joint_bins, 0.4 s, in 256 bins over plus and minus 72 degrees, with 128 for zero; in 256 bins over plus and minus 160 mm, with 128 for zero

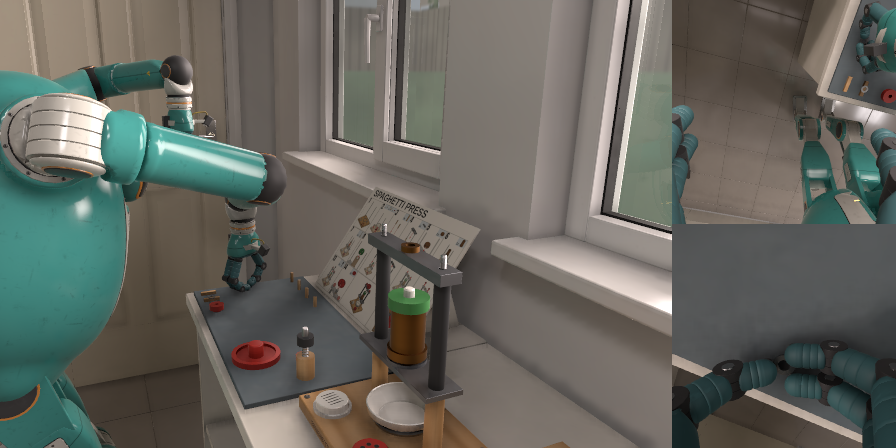R joints 85 15 -86 74 -105 72 61, 439 71 11, 4 2 -100, -95 -31 -4, 5, tips 0 -14 130, 12 9 130, -12 8 131. L joints 86 80 -56 127 -75 95 -22, 358 234 287, 0 0 -100, 0 -100 0, 126, tips 0 75 145, 12 -74 147, -12 -74 147. Torso joints 472. Base. Camera -101 -1084 521, 55 79 -27, 82 -57 1

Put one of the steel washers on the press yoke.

131 134 130 137 131 132 130 0 128 128 128 128 128 128 128 128 128 128 128 128 128 128 128 128 255 128 128 128 128 128 128 128 128 128 128 128 128 128
